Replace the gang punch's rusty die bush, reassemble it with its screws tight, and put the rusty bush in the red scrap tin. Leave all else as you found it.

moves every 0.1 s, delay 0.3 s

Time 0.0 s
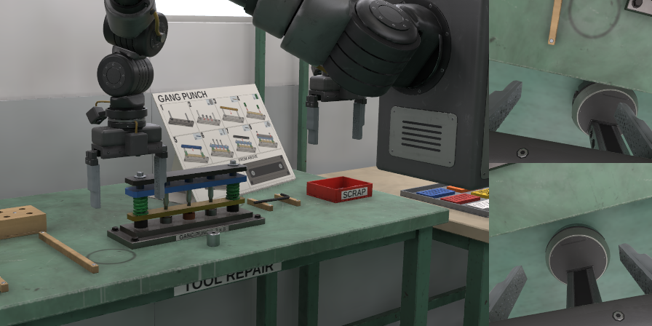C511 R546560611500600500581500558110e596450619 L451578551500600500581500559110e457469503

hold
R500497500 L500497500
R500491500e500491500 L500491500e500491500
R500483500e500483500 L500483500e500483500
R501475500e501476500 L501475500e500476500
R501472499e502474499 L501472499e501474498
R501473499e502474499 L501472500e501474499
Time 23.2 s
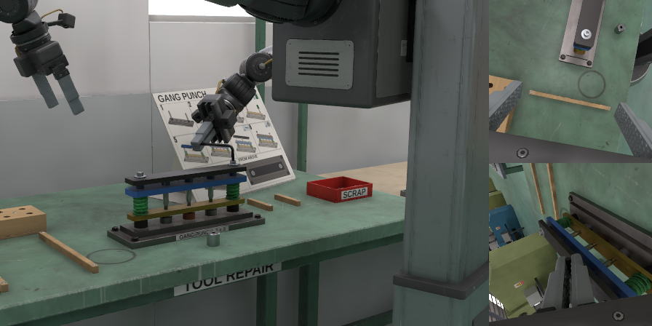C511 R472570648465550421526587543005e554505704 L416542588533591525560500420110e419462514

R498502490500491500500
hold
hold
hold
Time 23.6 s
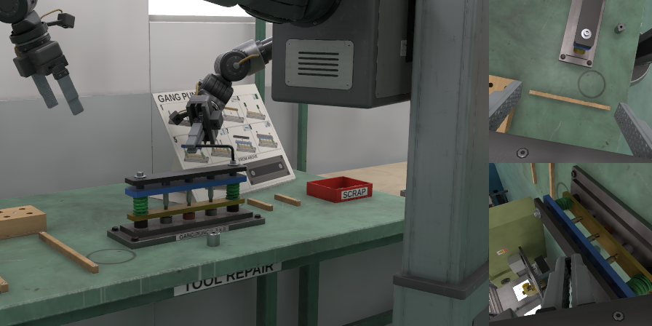C511 R470570642484549415516587547005e541502699 L416542588533591525560500420110e419462514

hold
R500500499500500501516
hold
hold
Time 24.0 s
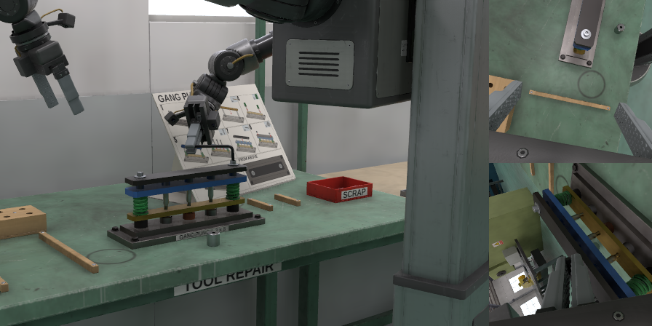C511 R470570642485550414515587548005e541502698 L416542588533591525560500420110e419462514

hold
hold
hold
R502500500
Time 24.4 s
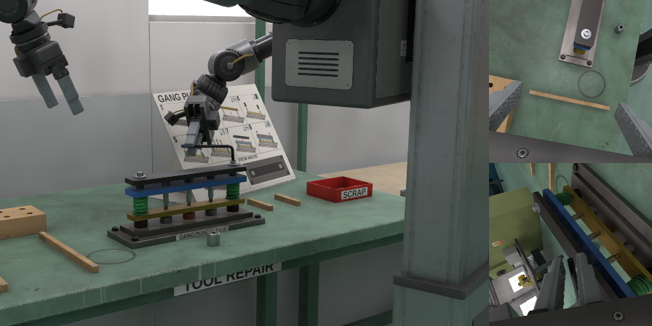C511 R470571641485550414514587548021e541502699 L416542588533591525560500420110e419462514

R509499499501501500500
R519498497501502501500
R530497496500502502500e532497515
R537497495500502502500
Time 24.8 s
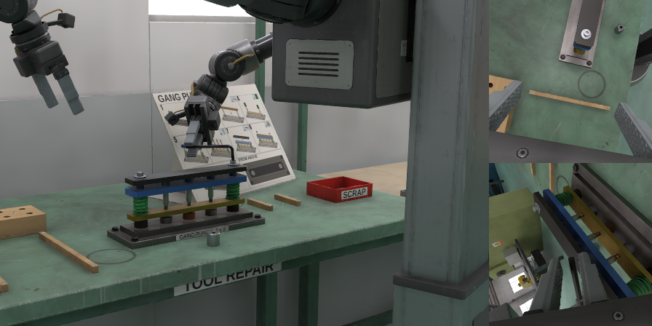C511 R470571642485550414514587548021e542502699 L416542588533591525560500420110e419462514

R534496496500502502500
R526497496
R514498498
R504499499500500500479
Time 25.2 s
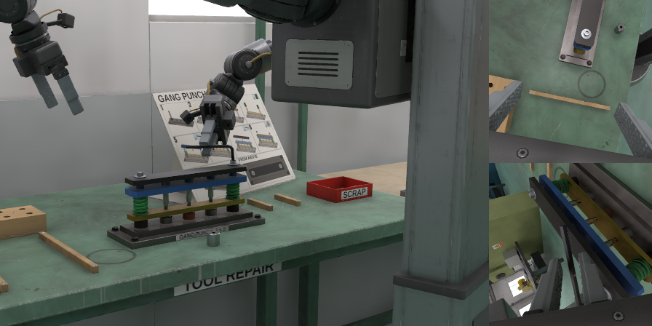C511 R482569640481550415514587548021e555502705 L416542588533591525560500420110e419462514

hold
hold
hold
hold
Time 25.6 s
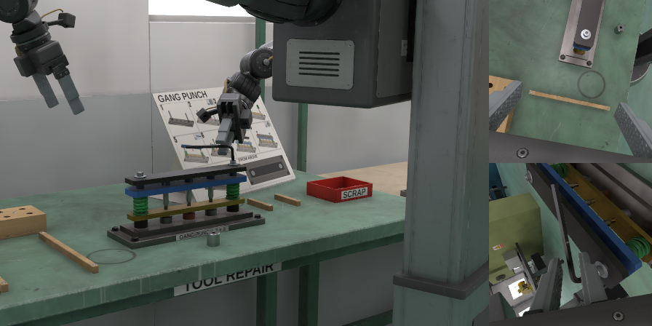C511 R487569639480550416514587548019e559502706 L416542588533591525560500420110e419462514

hold
hold
R501499500
R501498500
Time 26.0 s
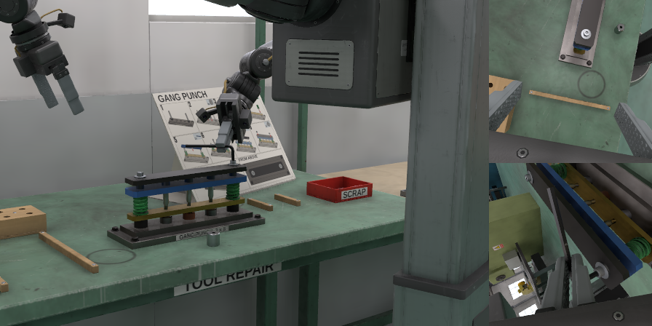C511 R487569639480550416514587548005e559502706 L416542588533591525560500420110e419462514

R501496500
R501495500
R501494500
R500494500
R500493500
R499492499
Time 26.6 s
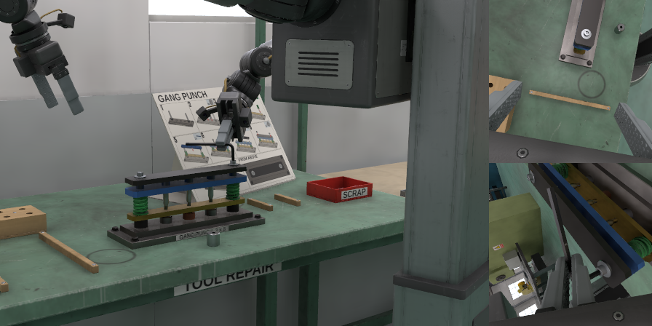C511 R487567639480550416514587548005e560501707 L416542588533591525560500420110e419462514

R495491496501502500500
R488492491502505499500
R475495480504511498500
R463500470506517497500e477506492
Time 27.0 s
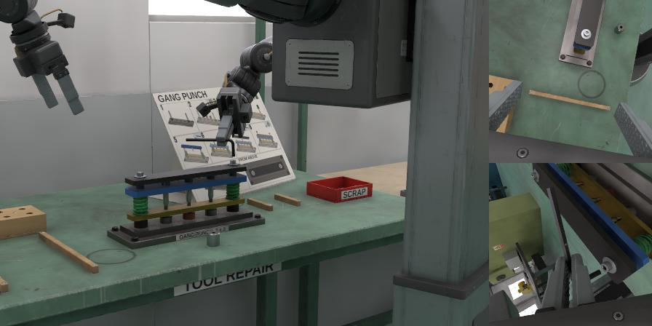C511 R487565639480550416514587548005e560499707 L416542588533591525560500420110e419462514

R454502463507521496500e468506488
R450502461508523496500
R449503461509523495500
R451502462509523496500
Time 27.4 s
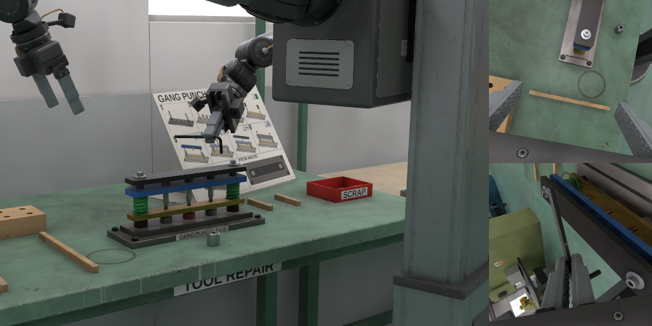C511 R476563631469556423525583550005e552501704 L416542588533591525560500420110e419462514

R458502466507520497500e455514470
R465501471506517497500e468544466
R471502477505514497500e477565460
R476502482504512498500e482565457
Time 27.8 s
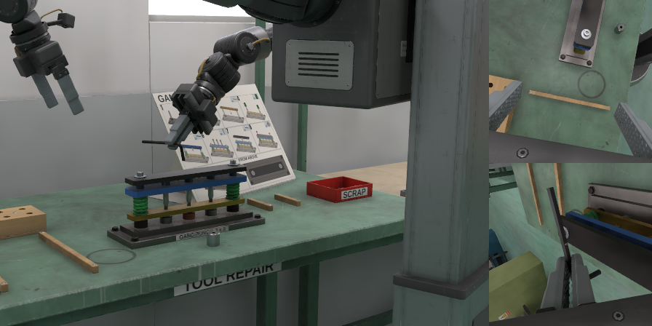C511 R457565615452566442545575549005e534504694 L416542588533591525560500420110e419462514

R482502488504509499500e485546462
R490500493502505499500e491524477
R497500497
R500500500500501500500
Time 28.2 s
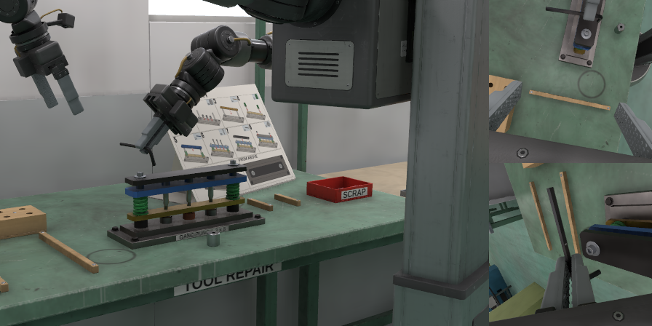C511 R446565607445571455556571544005e527526679 L416542588533591525560500420110e419462514

hold
hold
R499501502501500500500
R497502505502501501500
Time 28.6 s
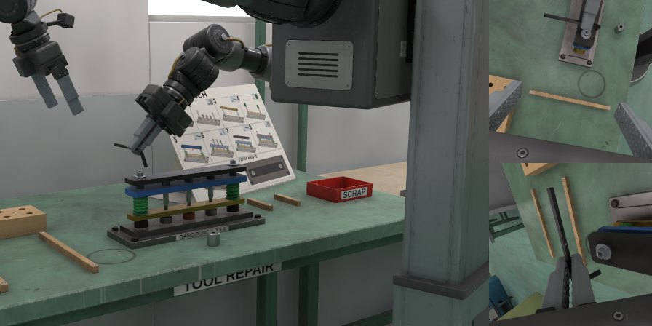C511 R444565606444572458558570543005e526528677 L416542588533591525560500420110e419462514

R495503508502502501500
R495504509501503501500
R496504507501502501500
R497505503
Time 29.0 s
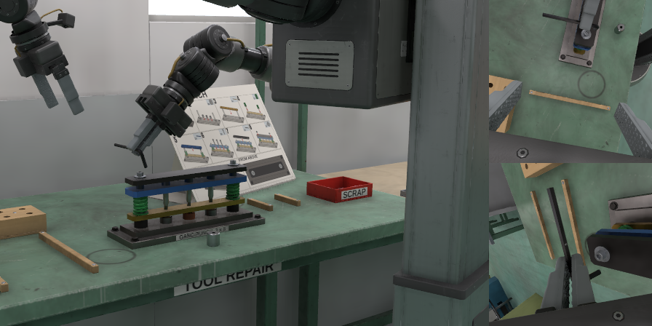C511 R443566607443572460557569543005e526528677 L416542588533591525560500420110e419462514

R497504500
R497503498
R496501497
R497501497
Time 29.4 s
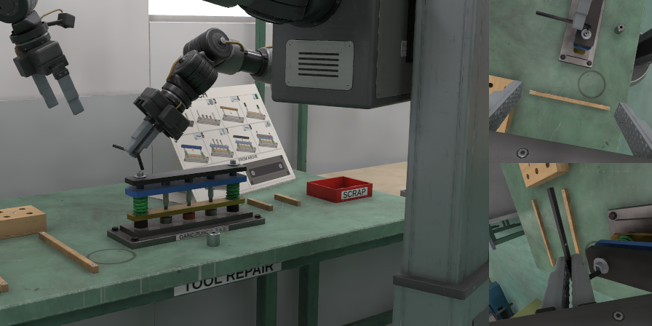C511 R442568609442572462558569543005e526530677 L416542588533591525560500420110e419462514

R499501499497500505500
R502500501492500511500
R505500504489502516500
R507500505488505517500
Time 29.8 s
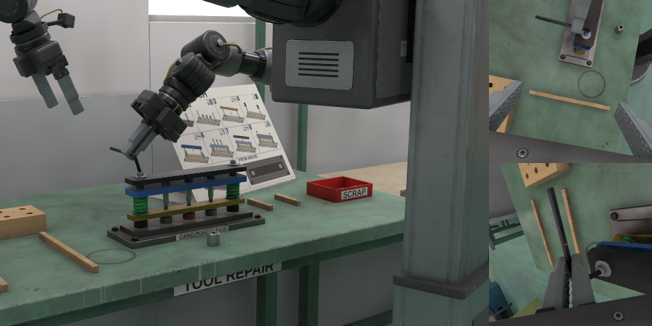C511 R441568608442572462558569543005e526531676 L416542588533591525560500420110e419462514

R506501504491501512500
R503502502495493506500
R500501500499491502500
hold
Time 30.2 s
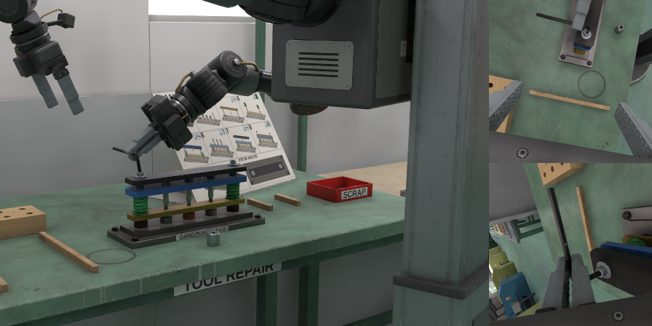C511 R442568609428553455544585530005e543544678 L416542588533591525560500420110e419462514

hold
hold
R501500501500499500516
hold
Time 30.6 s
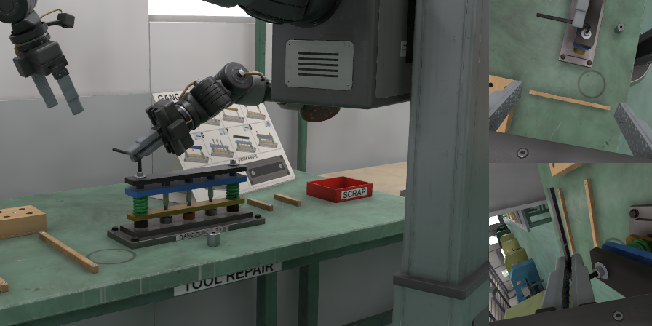C511 R442569609430550448539587532005e543543679 L416542587533591525560500420110e419462514

hold
hold
R500499500
R496500504
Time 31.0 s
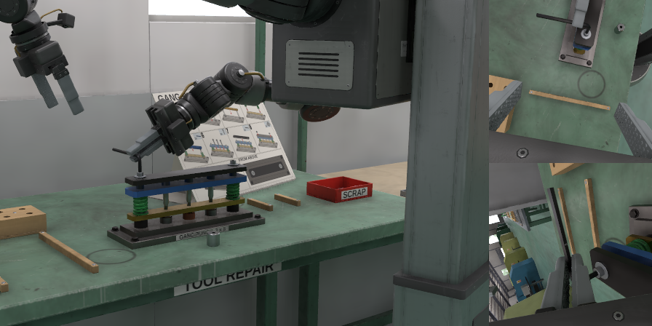C511 R442569610431550448538587532018e543543679 L416542588533591525560500420110e419462514

R490501511499501499500
R482503521497501498500e492490503
R477504527496501497500
R478504527497501497500
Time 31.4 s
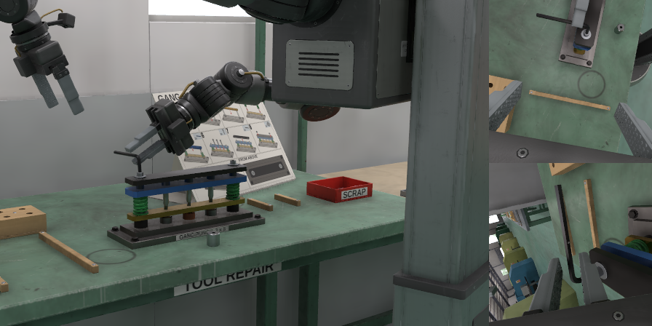C511 R442569611431550448538587532021e542543680 L416542588533591525560500420110e419462514

R483503522498501498500
R490501514
R496500506
hold
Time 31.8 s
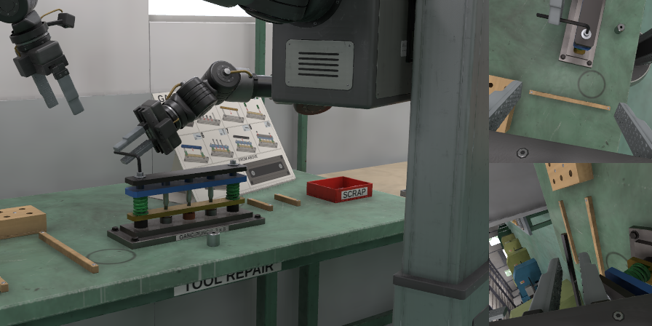C511 R433570620432550446542587527021e538538680 L416542588533591525560500420110e419462514

hold
R500500500500500499479
hold
R500500500500500500500
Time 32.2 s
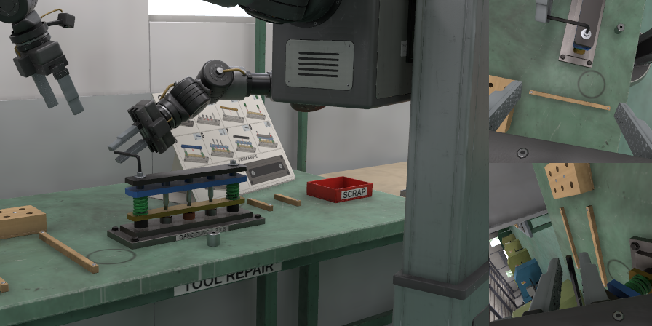C511 R431570623432550446542587527021e538538680 L416542588533591525560500420110e419462514

hold
hold
hold
R500500499500499500500
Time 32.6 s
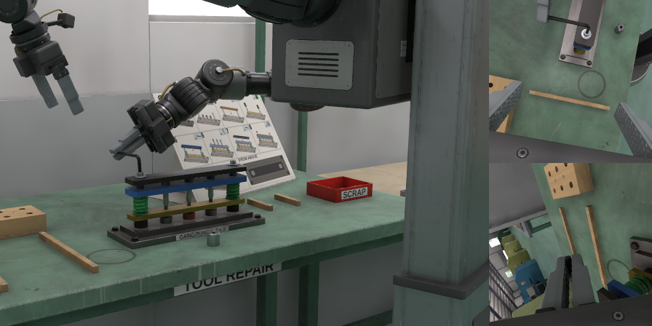C511 R431570623432550446543586527005e537538680 L416542588533591525560500420110e419462514

R497500496500494500500
R494500493500489500500
R491501489500484500500
R490501486500481500500
R489502483501479500500
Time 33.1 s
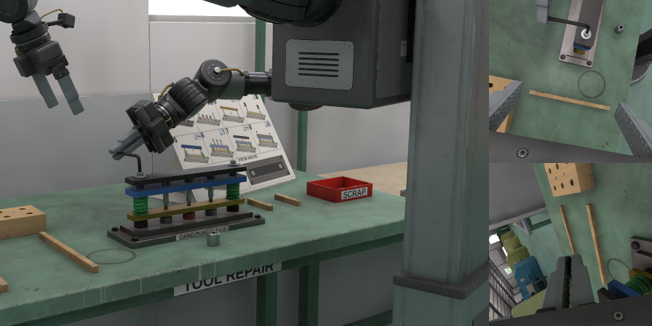C511 R430570622436550442541587529005e535536679 L416542588533591525560500420110e419462514

R489502482501478500500
R490503481501479500500
R492503480501479500500
R494505479501480500500e452463447
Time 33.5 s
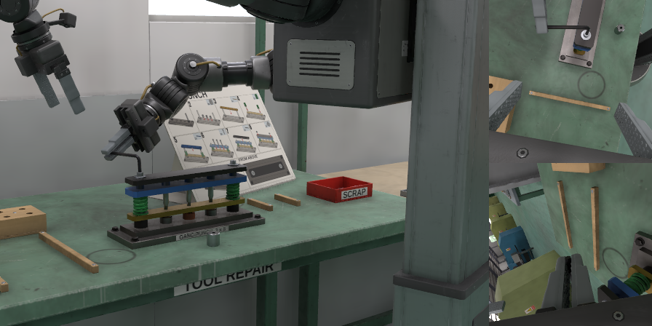C511 R427570617454550426532587539005e521526673 L416542588533591525560500420110e419462514

R495504480501482500500
R496504484501486500500
R499500489501489501500e483496457
R500499494501494502500e492500477
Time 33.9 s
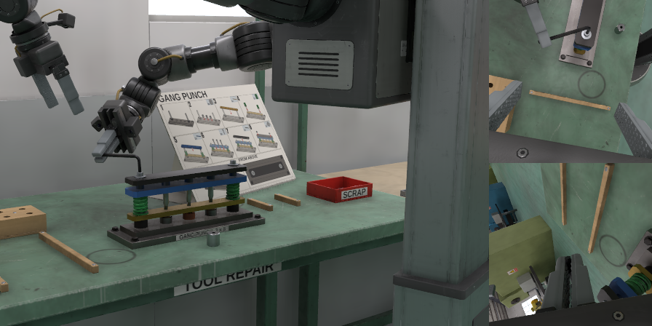C511 R424571610476549416521587545005e502511654 L416542588533591525560500420110e419462514

hold
hold
R501501500500500500500
R501501499500499500516
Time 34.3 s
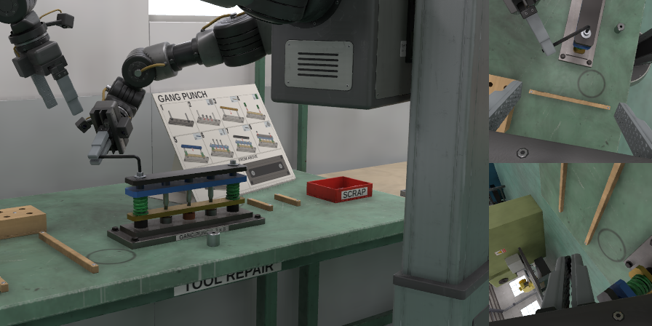C511 R424570608484550415515586548005e498510643 L416542587533591525560500420110e419462514

hold
hold
hold
hold
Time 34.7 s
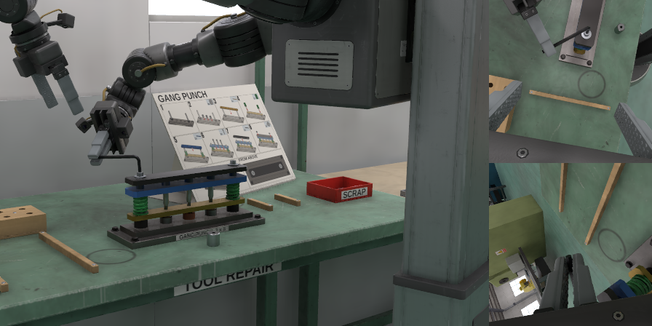C511 R424571607484550415515587548021e498510642 L416542587533591525560500420110e419462514

R506500500500501500500e504498515
R515500497e514500536
R528498495500502501500e528513560
R536495495501501502500e541526563
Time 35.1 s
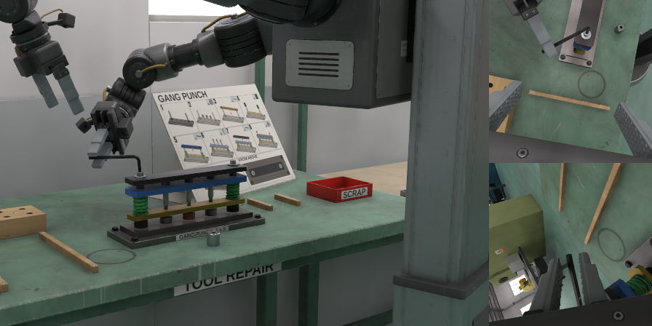C511 R425571607484550415515587548021e498510644 L416542588533591525560500420110e419462514

R536493499501501503500
R531494498501501502500
R519497497500501501500
R508499497500500500479
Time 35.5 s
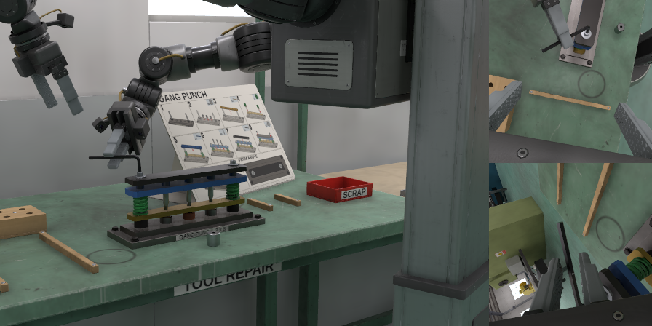C511 R436570606481550416514586548021e511518666 L416542588533591525560500420110e419462514

R501500499499500500500
hold
hold
hold
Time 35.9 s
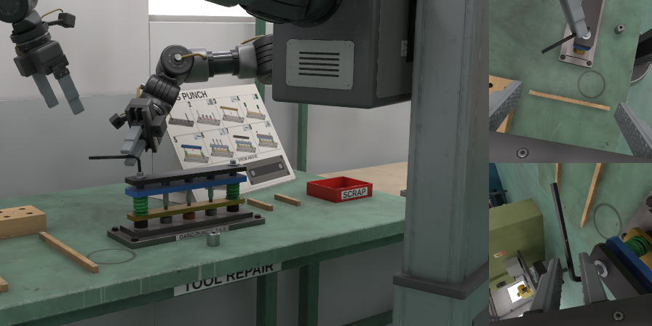C511 R441569605479550416514586549014e517522671 L416542587533591525560500420110e419462514

R500499501
R500498501
R500496501
R500495501
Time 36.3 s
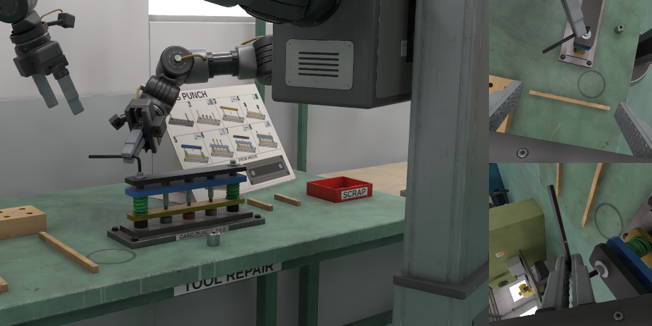C511 R441569605479550416514587548005e517522671 L416542588533591525560500420110e419462514

R500495501
R500494500
R500493499
R501492500
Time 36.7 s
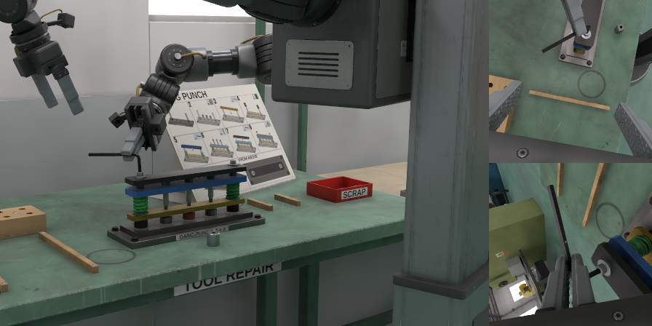C511 R441567605479550416514587548005e517521672 L416542588533591525560500420110e419462514

R504490503501499500500
R509488506503499501500
R521491516507497501500
R537496527512495502500
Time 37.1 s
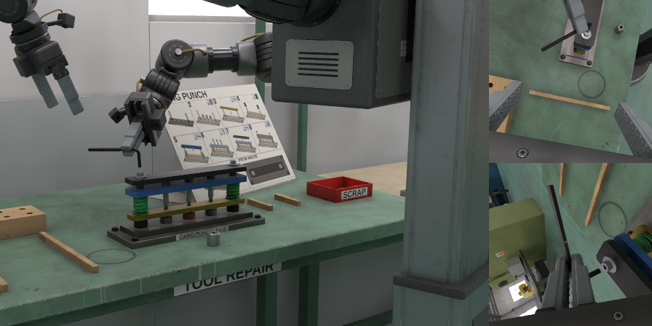C511 R441564605480550416514586548005e517520673 L416542588533591525560500420110e419462514

R551500539516493503500
R560501544518492503500
R562501547519491503500
R562501547520491503500e542469538
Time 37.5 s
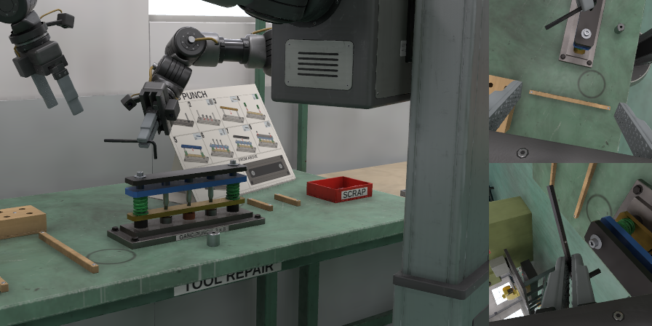C511 R454562615482562423508579561005e526517684 L416542588533591525560500420110e419462514

R562501547521491503500e542464535
R562500548521491503500e545459532
R560504547521490502500e543463525
R557510546522490503500e539463520
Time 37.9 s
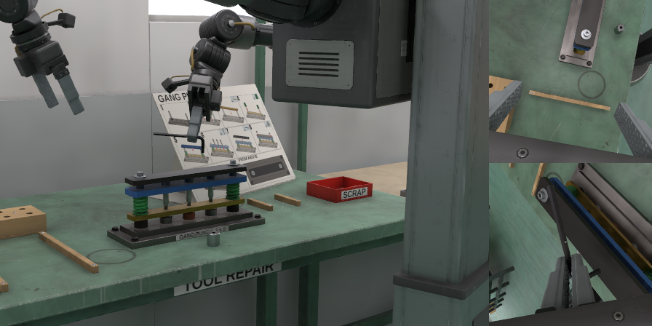C511 R478562634486579441496559580005e544507699 L416542588533591525560500420110e419462514

R552520545526489503500e531474513
R546528544529488504500e522480508
R539538541532487505500e509489503
R535548540535486505500e497500500
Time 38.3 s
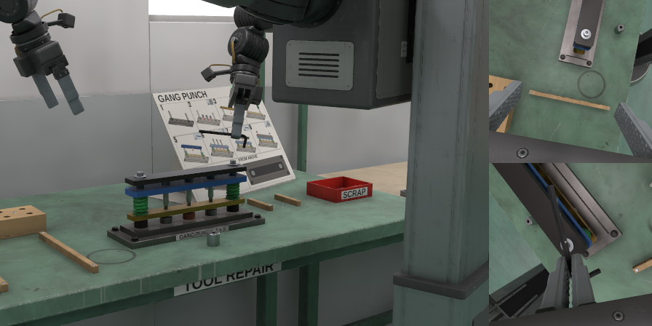C511 R500566652488593466483532593005e560494707 L416542588533591525560500420110e419463514

R531552538536485506500e485509495
R529553537536485506500e479524490
R525547532532486505500e480534488
R519540525526489504500e484539488
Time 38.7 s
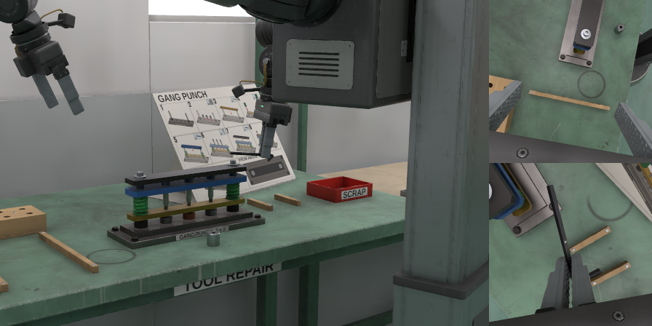C511 R514584668483598507464488593005e560493708 L416542588533591525560500420110e419462514

R512532517518493503500
R507526509511496502500
R503521504506498501500e507525497
R501519502
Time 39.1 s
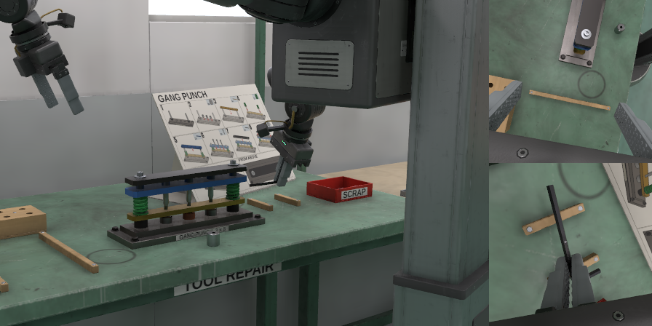C511 R522600678474589538453454576005e555507704 L416542588533591525560500420110e419462514

R501514501
hold
hold
hold
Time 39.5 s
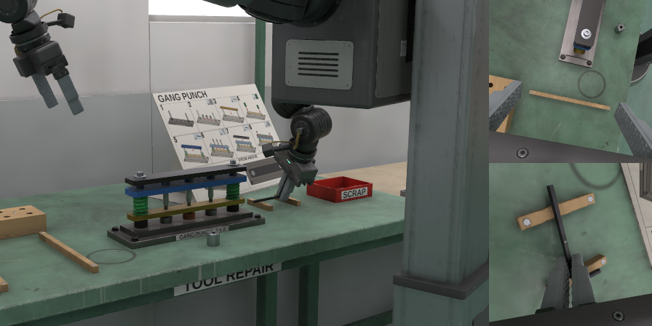C511 R523607680472586542452450572005e558514703 L416542588533591525560500420110e419462514

R501502500500500499513
hold
hold
hold
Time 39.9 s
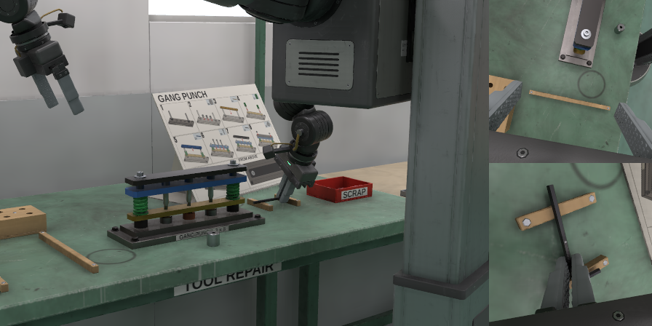C511 R523607680472586542453450572005e559514703 L416542588533591525560500420110e419462514

R500499500500500500505 L500500500499501500479
R501494496 L501502500497508506500
R504486492e478492496 L502505501495519513460
R503476487497499498500e466476494 L503508503494532520500
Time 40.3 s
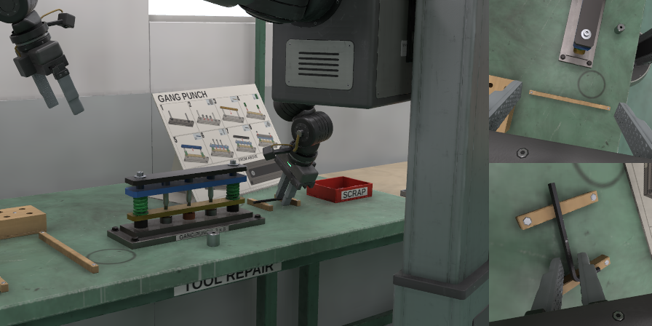C511 R523608680472587542452450572023e559515703 L416542588533591524560500420110e419462514

R500469485494499496500e462459495 L503510504493542524471
R493461481489499491500e474446501 L504511505494549523500
R486455476483498486503e493440506 L505510506497552518488e511490530
R478449470478499484500e502440506 L506509506499554511500e506497519
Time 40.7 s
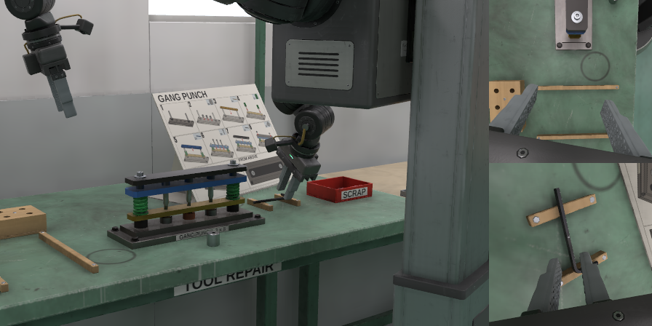C511 R524600675473589538451454574023e549506702 L417545589517598508525503403062e423455526

R474448466477501485500e500447501 L507510506500556506489e503502513
R471453464480509488500e488458493 L506509507501558503500e503501511
R469463463485517492500e477470486 L507510508501558501489e500507508
R467472461490526496500e467479480 L508510509500558500500e500507508
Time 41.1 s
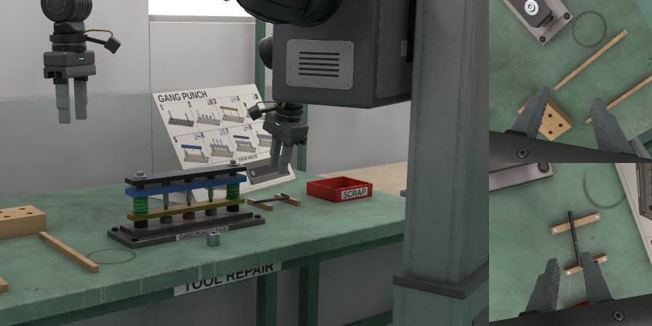C511 R517581665491599514444483581026e546484703 L419549591500600499453500412039e426452536

R465478460495532498500 L508510508500558500500e501505510
R467487463498531499500 L509509508500558500500e503502510
R472496470500524500500 L510509507500556500500e501507509
R479505478500514501500 L512509508500555500500e500508508
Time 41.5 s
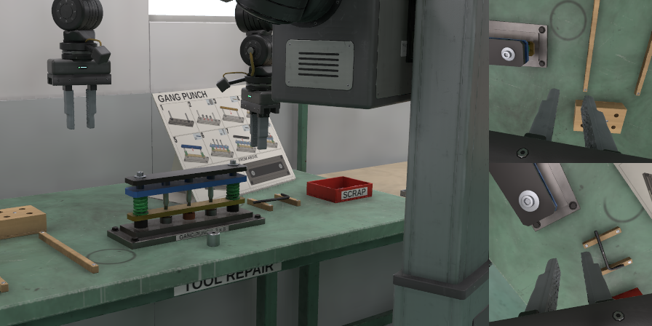C511 R504569650500600500472499596026e535475695 L422553595499600500404499472028e427454539

R483510485500506501500 L514509509500553500500e503504512
R490511492499502500500 L519511510500554500500e503505512
L524512510500555500500e504506514
L533514512500559499500
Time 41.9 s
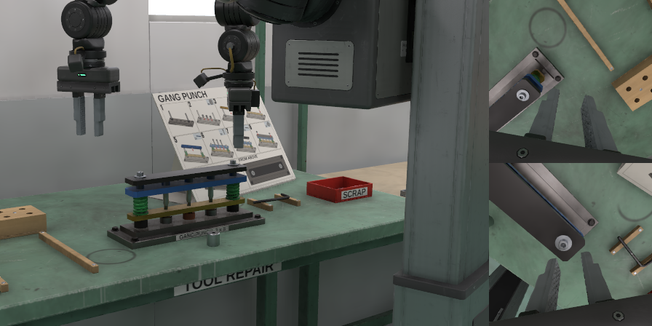C511 R495570640500600501495499600026e524476687 L426557598499600500411499545028e427456543

L538515513500559500500
L539516511500553500500
L533517509500543500500
L522518507500529499500
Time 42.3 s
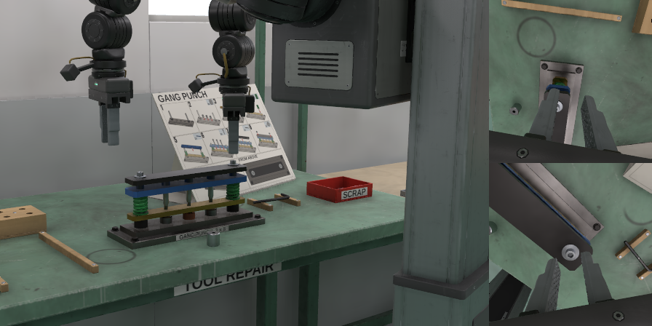C511 R494571639500600500495500600026e523477686 L438562602500600500468500595028e430458551

L511518503500515500500
L503513501
hold
hold
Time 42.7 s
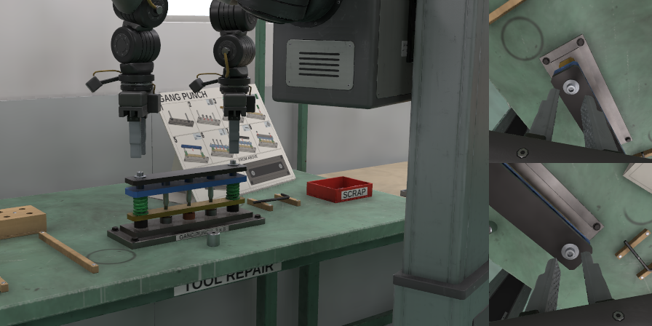C511 R494571639500600500495500600026e523477687 L448569605500600500512500599028e433461558

hold
hold
R500506500500500500496 L500506500500500500495
R499512500500500500495 L499513500500500500493
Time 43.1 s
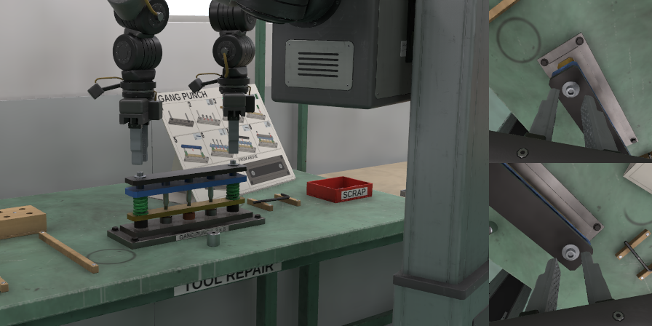C511 R494571639500600500495500600026e523477687 L448571605500600500512500599028e433462559

R499516500 L499517500
R498514501 L499515500
R500509501 L500509500
R501504500501500500479 L501503500500500500479
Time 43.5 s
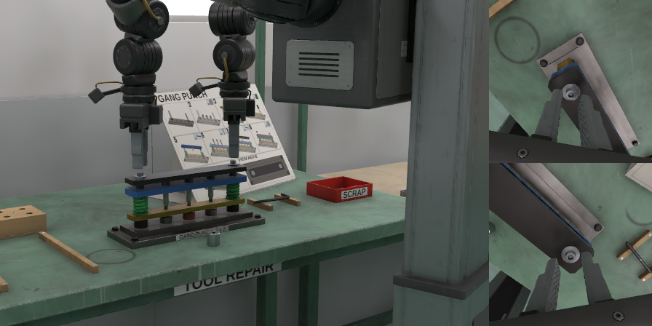C511 R494575639500600500495500600021e522480686 L448575605500600500512500599021e433465560

L501500500
hold
hold
R500500501500496500500 L501500500500496500500
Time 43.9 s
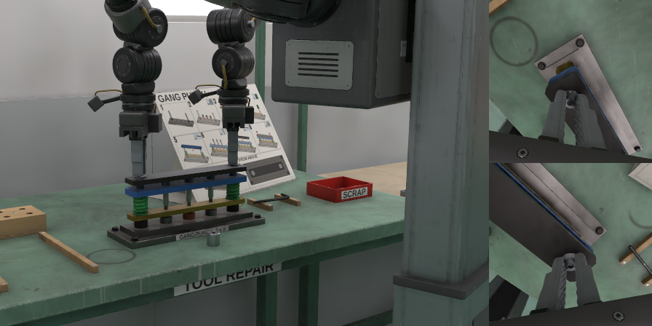C511 R494577639500600500495500600012e521482686 L447577605500600500512500599012e433467560

R500500501500475500500 L501500500500476500500
R500499501500453500500 L501500500500453499500
R500499501500438500500e498492497 L501500500500438499500
R500499501500434500500 L501500500500434499500
R500499501500434500500 L501500500500435500500e495511495
